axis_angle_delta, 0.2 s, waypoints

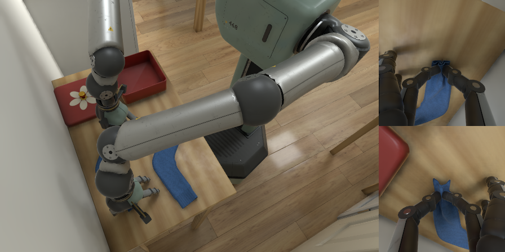R 578 -112 19, 1 0 -100, -55 84 -1, 0, tips 0 -10 145, 23 80 144, 0 7 146, -23 80 144. L 696 109 19, 0 0 -100, 100 -3 0, 0, tips 0 9 145, 23 -82 144, 0 -8 146, -23 -82 144. Base. Camera 721 307 784, -38 -31 -87, -73 68 7

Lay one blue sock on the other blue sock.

right position: -0.4 0.3 2.4; rotation: 0.29 0.94 0.16 0.2; thumb: 0.0 2.6 -1.5; index: 0.0 -0.3 0.1; middle: 0.0 -3.5 -2.3; ring: 0.0 -0.3 0.1
left position: -0.2 0.2 2.4; rotation: 0.13 0.99 -0.08 0.2; thumb: 0.0 -2.6 -1.5; index: 0.0 0.0 0.0; middle: 0.0 3.6 -2.4; ring: 0.0 0.0 0.0
base: 0.0 0.0 0.0
